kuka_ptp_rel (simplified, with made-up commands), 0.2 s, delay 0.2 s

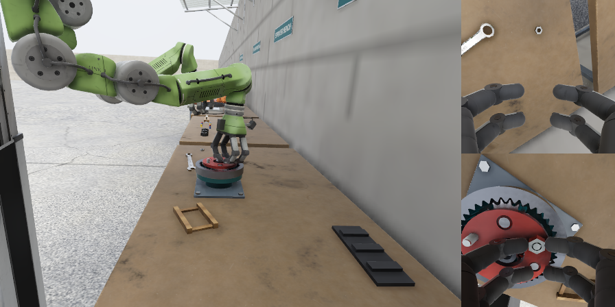R joints -19 5 62 32 130 134 -141, 522 -50 88, -10 -4 -99, 34 -94 0, 16, tips 18 -17 131, 18 15 131, -18 13 130, -18 -13 131. L joints 17 -17 69 71 138 121 -11, 546 344 195, 40 13 -91, 59 72 36, 30, tips 18 23 131, 18 -23 131, -18 -22 131, -18 22 131. Torso joints 787. Base. Camera 257 -848 346, 31 91 -26, 95 -31 5

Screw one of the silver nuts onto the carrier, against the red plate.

R: PTP_REL {A1 0.27, A2 1.03, A3 -3.02, A4 3.01, A5 0.44, A6 1.81, A7 14.49}
R: GRIP(0.0)
R: SET_thumb({thumb_x 0.0, thumb_y 1.7, thumb_z -0.6})
R: SET_index({index_x 0.0, index_y -2.7, index_z -1.0})
R: SET_middle({middle_x 0.0, middle_y -2.8, middle_z -0.5})
R: SET_ring({ring_x 0.0, ring_y 2.9, ring_z -0.5})
L: PTP_REL {A1 -0.02, A2 0.05, A3 -0.02, A4 -0.05, A5 -0.01, A6 -0.01, A7 0.02}
L: GRIP(29.9)
